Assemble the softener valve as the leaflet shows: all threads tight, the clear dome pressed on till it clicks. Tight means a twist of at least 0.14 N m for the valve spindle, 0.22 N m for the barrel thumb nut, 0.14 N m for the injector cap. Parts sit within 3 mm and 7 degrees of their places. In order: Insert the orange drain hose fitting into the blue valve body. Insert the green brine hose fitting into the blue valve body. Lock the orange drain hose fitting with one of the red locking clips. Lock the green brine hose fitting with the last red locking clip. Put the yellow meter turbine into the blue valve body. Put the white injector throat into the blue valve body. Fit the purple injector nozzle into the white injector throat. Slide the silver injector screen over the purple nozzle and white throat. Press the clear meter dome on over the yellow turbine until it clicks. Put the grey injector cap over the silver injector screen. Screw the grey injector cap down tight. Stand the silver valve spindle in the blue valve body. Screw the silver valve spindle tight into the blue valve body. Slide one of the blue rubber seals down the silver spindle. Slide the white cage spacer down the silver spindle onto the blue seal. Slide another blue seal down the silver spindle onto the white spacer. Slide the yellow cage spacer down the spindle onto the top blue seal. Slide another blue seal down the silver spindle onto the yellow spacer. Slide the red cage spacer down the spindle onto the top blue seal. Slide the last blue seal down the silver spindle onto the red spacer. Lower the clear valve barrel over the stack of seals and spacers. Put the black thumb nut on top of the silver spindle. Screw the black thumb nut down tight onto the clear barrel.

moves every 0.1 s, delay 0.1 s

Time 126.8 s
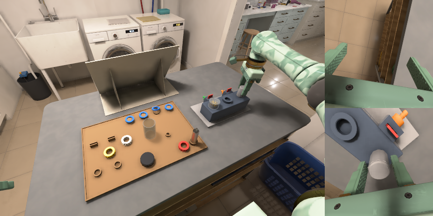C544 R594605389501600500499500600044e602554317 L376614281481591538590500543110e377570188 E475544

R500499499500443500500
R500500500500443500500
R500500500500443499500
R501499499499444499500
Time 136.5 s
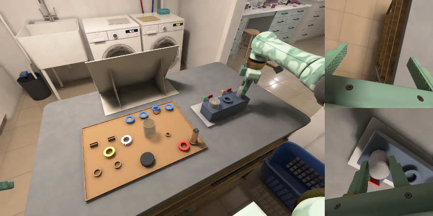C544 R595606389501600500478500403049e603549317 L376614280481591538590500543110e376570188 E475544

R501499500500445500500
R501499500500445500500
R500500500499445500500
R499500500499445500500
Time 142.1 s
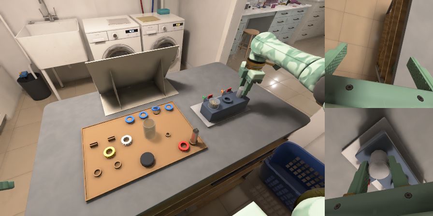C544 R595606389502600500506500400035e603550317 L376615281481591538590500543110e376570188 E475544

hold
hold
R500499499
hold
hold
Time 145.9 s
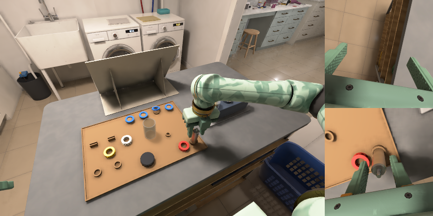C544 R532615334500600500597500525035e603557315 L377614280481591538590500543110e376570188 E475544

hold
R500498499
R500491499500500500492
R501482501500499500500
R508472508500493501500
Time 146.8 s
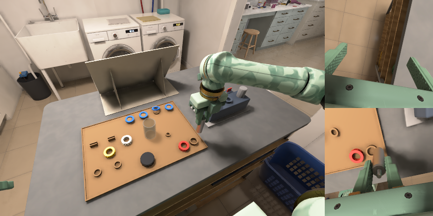C544 R539600340500600500590500544023e607551314 L377614280481591538590500543110e376570188 E475544

R537465538500466500500
R540473540501464500500
R542482543501462500500
R544493545501460500500
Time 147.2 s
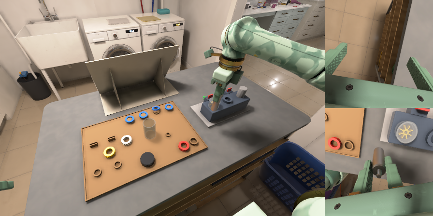C544 R554586356499600499558501582023e610546312 L377614280481591538590500543110e376570188 E475544

R544502544501460500500
R540509540502464499500
R534513533502470499500
R520516520502481499500
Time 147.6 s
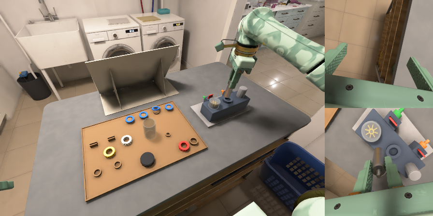C544 R571586374499600499506501600023e607548314 L377614280481591538590500543110e376570188 E475544

R508517508
R502511501
hold
R500500499500500500500
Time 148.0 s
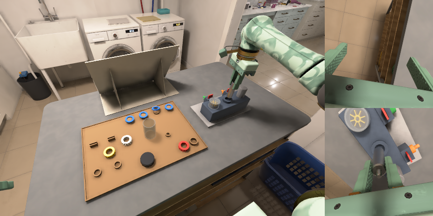C544 R576592379500600500489500599023e605552314 L377614280481591538590500543110e376570188 E475544

hold
hold
R500501500
R500503500500500499500
R500504500
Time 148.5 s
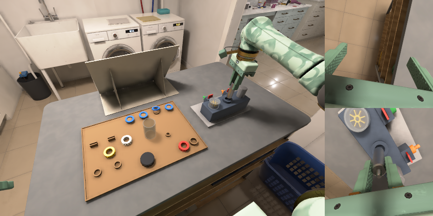C544 R576592380500600500489500599023e605552314 L377614280481591538590500543110e376570188 E475544

R500504500
R500504500501500499500
R500504500e499506499
R500504500
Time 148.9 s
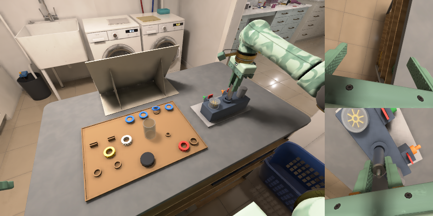C544 R576595380502600501489500599023e605553314 L377614280481591538590500543110e376570188 E475544

R500504500
R500504500
R500504500
R500504499
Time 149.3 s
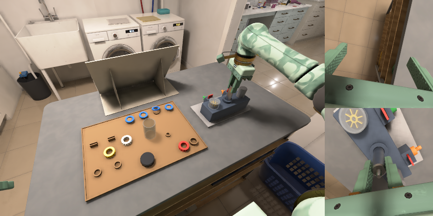C544 R576597380502600501489500599023e605555314 L376614280481591538590500543110e376570188 E475544

R500503499
R500503500
R500499500
hold
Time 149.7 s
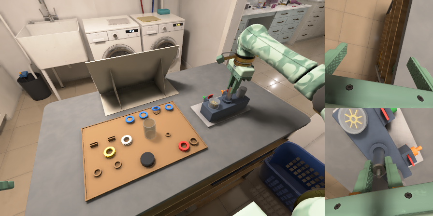C544 R576597380502600501489500599023e605555315 L376614281481591538590500543110e377570189 E475544

hold
hold
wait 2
R500499499500521500500
R500500500501543500500
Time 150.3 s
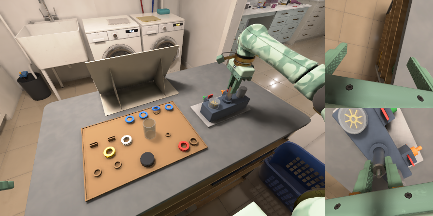C544 R576597380502600501489500599023e605555314 L376614280481591538590500543110e376570188 E475544

R500500500501552500500
R500500500501553500500
R500500500501553500500
R500500500502553500500
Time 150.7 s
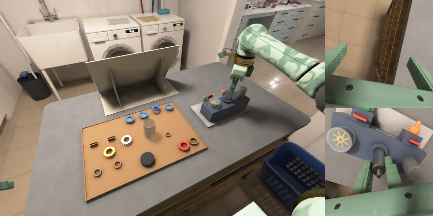C544 R576597380501600500554499584023e605553315 L376614281481591538590500543110e376570188 E475544

R500500500502553500500
R500500500502554500500
R500499500501554500500
R500499500501553500500
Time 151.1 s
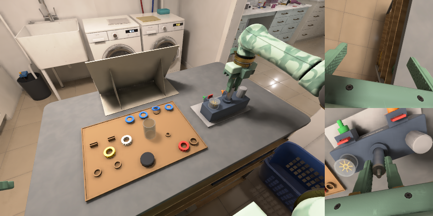C544 R576597380501600500598499522023e606551314 L376614281481591538590500543110e376570188 E475544

R500499500501553500500
R500499501502553500500
R500499501502553499500
R500499501502553499500
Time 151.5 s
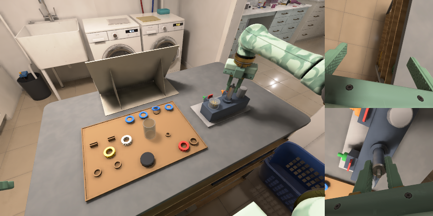C544 R576597380501600500585499447023e606549314 L376614281481591538590500543110e376570188 E475544

R501499501501554500500
R501499501501550500500
R500499501501532500500
R500499501
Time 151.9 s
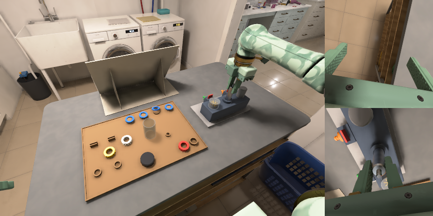C544 R576597380501600500526500403023e607548314 L377614281481591538590500543110e377570188 E475544

R500499501501502500500
hold
R500499500
hold
hold
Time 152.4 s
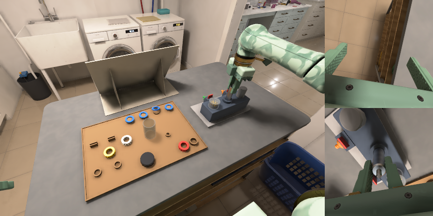C544 R576597380501600500515500401023e607548314 L376614280481591538590500543110e376570188 E475544

hold
R500499500501477500514
R500500501500454500509
R500500500500444500500
R500500500500444500500
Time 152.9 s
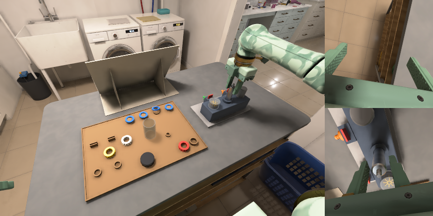C544 R576597380501600501545500411032e607548314 L376614281481591538590500543110e376570188 E475544

R500499499499444499500
R500499499499444499500
R499500500499443500500
R500500499499443500500
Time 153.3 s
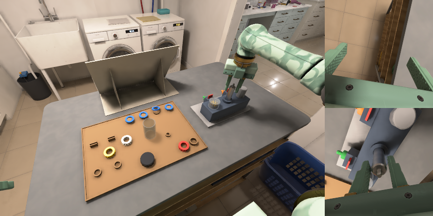C544 R576597380502600501596499472032e606550314 L376614280481591538590500543110e376570188 E475544

R500500499500443500500
R500500499500444500500
R500500499499444500500
R500499499499444500500
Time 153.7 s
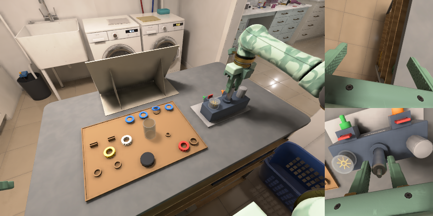C544 R576598380501600501586498551032e606552314 L376614281481591538590500543110e376570188 E475544

R500499500500443500500
R501500499500443499500
R501500499500444499500
R500500499499444500500
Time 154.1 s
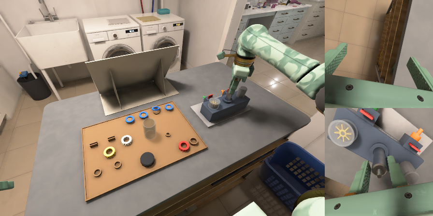C544 R576597380501600501520499598032e605554314 L376614281481591538590500543110e376570188 E475544

R500499500499444500500
R500500500499444500500
R500499500500443500500
R501500499500443500500
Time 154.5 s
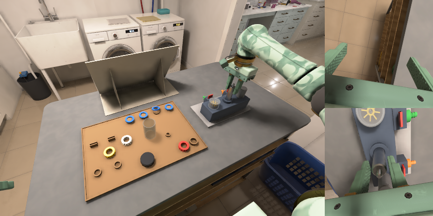C544 R576597380501600500442500582032e604557314 L376614280481591538590500543110e376570188 E475544

R501500499500443500500
R500500500499444500500
R500499500499444500500
R500500500500444500500e494511501
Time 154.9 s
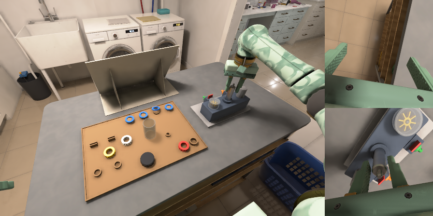C544 R577597380501600500401501513032e603559314 L376614281481591538590500543110e376570188 E475544

R500500500500444500500
R500500500500451500483
R500499500500489500500
R500499499500531500500
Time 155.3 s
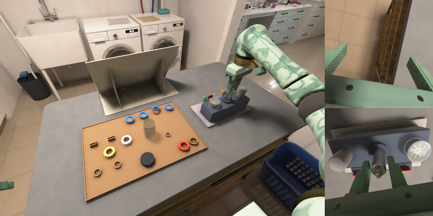C544 R577598380501600501421501439023e601563315 L376614281481591538590500543110e376570188 E475544

R500499499501554500500
R500499499501558500491
R500499499501559500500
R500499499501558499500
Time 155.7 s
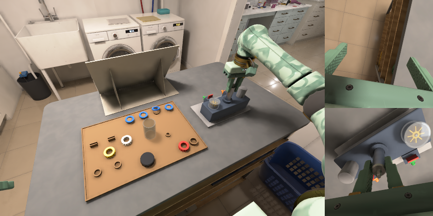C544 R576598380501600501400501495023e603560314 L376614280481591538590500543110e376570188 E475544

R500499499501558499500
R500499499501557499500
R500499499501557499500
R500499499501557499500
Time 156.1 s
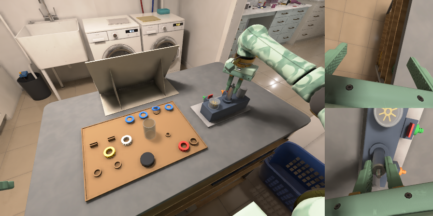C544 R576598380501600500430500571023e604557314 L376614280481591538590500543110e376570188 E475544

R500499499501558500500
R500499499501558500500
R500499499501557500500
R500499499501557500500
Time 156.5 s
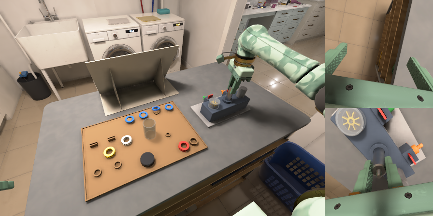C544 R576598380501600500506499600023e605554314 L376614280481591538590500543110e376570188 E475544

R500499500501558500500
R500499500501558500500
R500499500501558500500
R500499500501557499500
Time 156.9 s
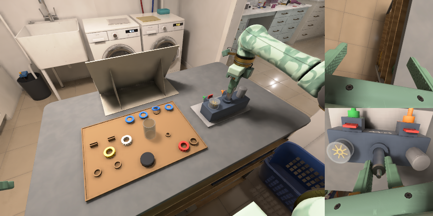C544 R576598380501600500578499562023e606552314 L376614281481591538590500543110e376570188 E475544

R500499500501557499500
R500499500501558499500
R501499500502558499500
R501499500502557499500
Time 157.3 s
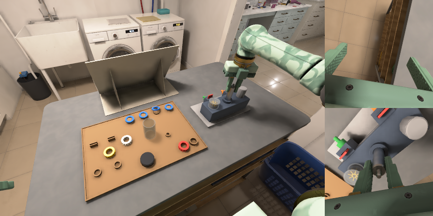C544 R576598380501600500599499484023e606550314 L376614281481591538590500543110e376570188 E475544

R501499500501557499500
R501499500501557499500
R501499500501558499500
R501499500501554499500
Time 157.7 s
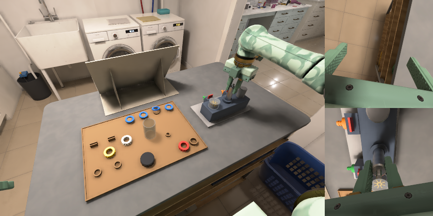C544 R576598380501600500554500416023e607548314 L376614281481591538590500543110e376570188 E475544

R501499500501535499500
hold
hold
hold
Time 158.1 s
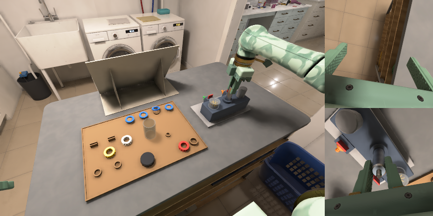C544 R576598380501600500505500400023e607547314 L376614281481591538590500543110e377570188 E475544

R501499501500477499515
R500499501500454499509
R500499500500443499500
R500500499500442500500
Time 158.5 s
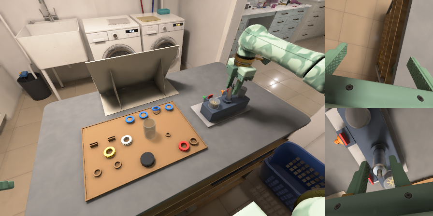C544 R576598380501600500536500407032e606548314 L376614281481591538590500543110e376570188 E475544

R500500499500442500500
R500500499499442500500
R499500499499443499500
R500499500500443499500
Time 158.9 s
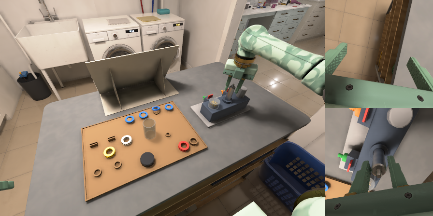C544 R576598380501600501594499465032e606550314 L376614281481591538590500543110e376570188 E475544

R500500499500443500500
R500500499499443500500
R500500499499442499500
R500499500499442500500
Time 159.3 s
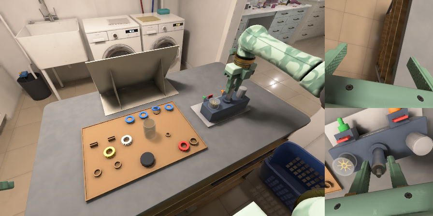C544 R576598380501600501589499546032e606552314 L376614281481591538590500543110e376570188 E475544

R500499499499443500500
R500500499500443500500
R500500499500443500500
R500499500499443500500
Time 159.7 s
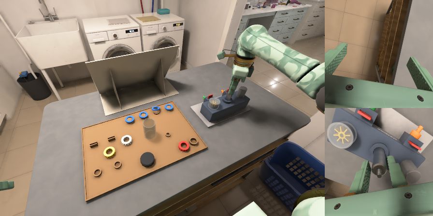C544 R576598380501600501525499597032e606554314 L376614281481591538590500543110e376570188 E475544

R500500500499443499500
R500500499500442500500
R501500499500442500500
R501499500500443500500
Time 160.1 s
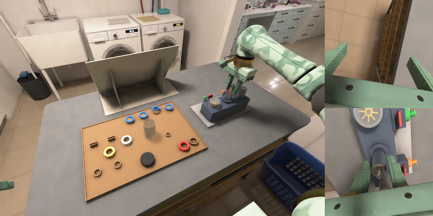C544 R576598380501600500445500584032e605556314 L376614280481591538590500543110e377570188 E475544

R501500500499443500500
R500500500499443500500e495511500
R500500500500443500500
R500499500500443500500
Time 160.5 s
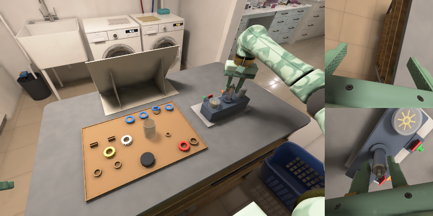C544 R577598380501600500401501516032e603559314 L376614280481591538590500543110e376570188 E475544

R500499499500443500500
R500500499499450500483
R500500500500489500500
R500500500500531500500
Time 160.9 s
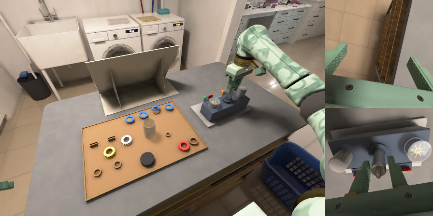C544 R577598380501600501420501440030e601563315 L376614281481591538590500543110e376570188 E475544

R500500500501553500500
R500500500501558500500
R500500500501558500491
R500500500501558499500
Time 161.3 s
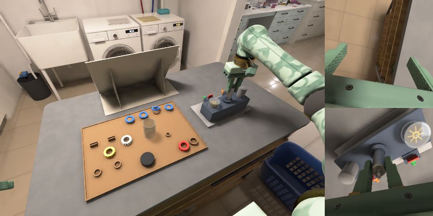C544 R576598380501600500400501496023e603560314 L376614281481591538590500543110e376570188 E475544

R501500500501558499500
R501500500501558499500
R501500500501557499500
R501500500501557499500
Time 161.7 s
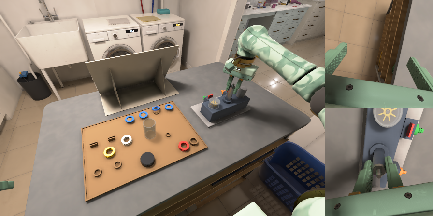C544 R576598380501600500431500572023e605557314 L377614281481591538590500543110e377570188 E475544

R501500500501558499500
R501500499501558499500
R501500499501557499500
R500500499501557499500
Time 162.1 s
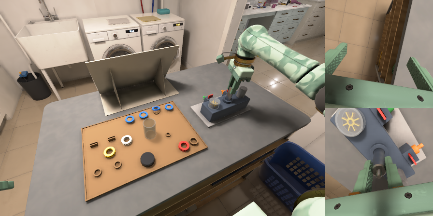C544 R576598380501600500507499600023e606554314 L377614280481591538590500543110e377570188 E475544

R500500500501557500500
R501499500501558500500
R501499499501558500500
R501499499501558500500
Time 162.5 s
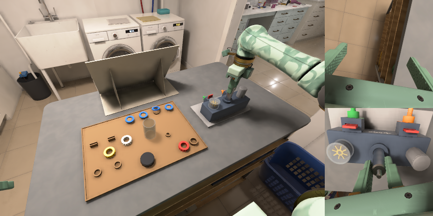C544 R576598380501600500579499562023e606552314 L377614280481591538590500543110e376570188 E475544

R500499500501557499500
R500499500501557499500
R500499500502557499500
R501499500502558499500
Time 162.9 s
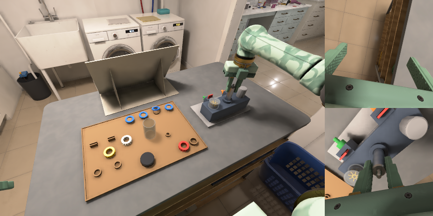C544 R576598380501600500598499483023e606550314 L376614280481591538590500543110e376570188 E475544

R501499500501558499500
R501499500501558500500
R501499500501557499500
R501499500501553499500
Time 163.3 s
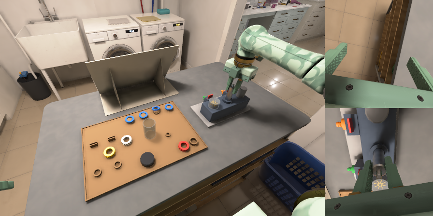C544 R576598380501600500552500415023e607548314 L376614281481591538590500543110e376570188 E475544

R501499500501534499500
R500499500501513499500
hold
hold
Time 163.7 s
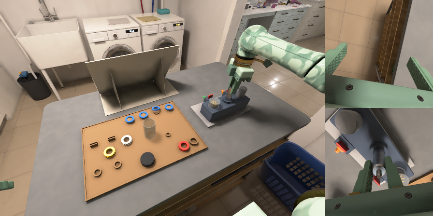C544 R577598380501600500504500400023e607547314 L376614280481591538590500543110e376570188 E475544

R500499500500477500515
R500499500500454500509
R500499500500443499500
R500500500500442499500
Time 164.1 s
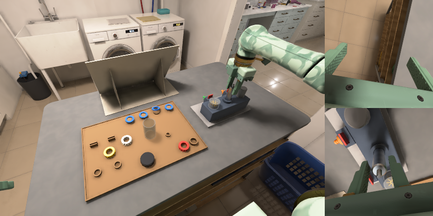C544 R576598380501600500535500406032e607548314 L376614280481591538590500543110e376570188 E475544

R500500500499442500500
R500500499499443500500
R500500499500443500500
R500500499500442500500
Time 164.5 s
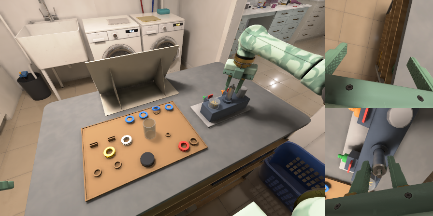C544 R576598380501600500593499464032e606550314 L376614280481591538590500543110e376570188 E475544

R500500499499442499500
R500500499499443499500
R500500499499443500500
R500499500499443500500
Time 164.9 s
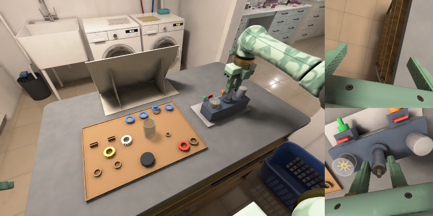C544 R576598380502600501589498545032e606552314 L377614280481591538590500543110e376570188 E475544

R500499499500442500500
R500499499500443500500
R501500499499443500500
R500500500499443500500
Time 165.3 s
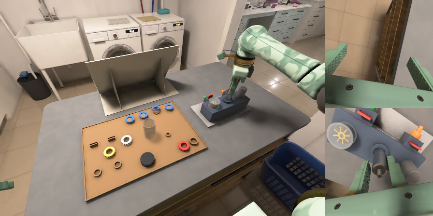C544 R576598380501600501526499597032e606554314 L377614280481591538590500543110e376570188 E475544

R500500500500442500500
R500499499500442500500
R501500499500442499500
R501500500500443499500
